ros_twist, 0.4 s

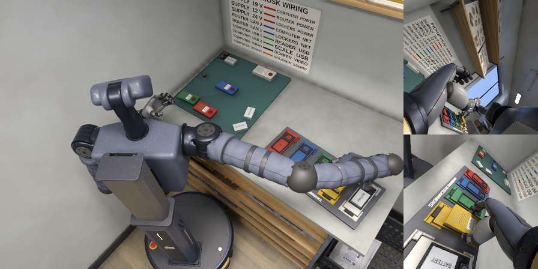R 68 -722 72, 0 0 -100, 67 75 0, 51, tips 15 13 124, 24 79 125, 7 79 125, -10 43 56, -22 42 51. L 268 -24 281, -52 -77 38, -85 41 -34, 52, tips 15 -14 124, 21 -80 125, 4 -80 125, -12 -81 122, -27 -83 109. Base. Camera -494 -379 1154, 57 17 -80, 9 -99 -15

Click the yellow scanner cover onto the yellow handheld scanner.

right_twist: {linear: {x: 0.001, y: 0.000, z: -0.033}, angular: {x: 0.00, y: 0.00, z: 0.02}}
right_gripper: {position: 0.036}
right_thumb: {thumb_x: 0.000, thumb_y: 0.000, thumb_z: 0.000}
right_index: {index_x: 0.000, index_y: 0.000, index_z: 0.000}
right_middle: {middle_x: 0.000, middle_y: 0.000, middle_z: 0.000}
right_ring: {ring_x: 0.000, ring_y: 0.000, ring_z: 0.000}
right_little: {little_x: 0.000, little_y: 0.000, little_z: 0.000}
left_twist: {linear: {x: 0.000, y: 0.000, z: 0.000}, angular: {x: 0.00, y: 0.00, z: 0.00}}
left_gripper: {position: 0.052}
left_thumb: {thumb_x: 0.000, thumb_y: 0.000, thumb_z: 0.000}
left_index: {index_x: 0.000, index_y: 0.000, index_z: 0.000}
left_middle: {middle_x: 0.000, middle_y: 0.000, middle_z: 0.000}
left_ring: {ring_x: 0.000, ring_y: 0.000, ring_z: 0.000}
left_little: {little_x: 0.000, little_y: 0.000, little_z: 0.000}
cmd_vel: {linear: {x: 0.000, y: 0.000}, angular: {z: 0.000}}
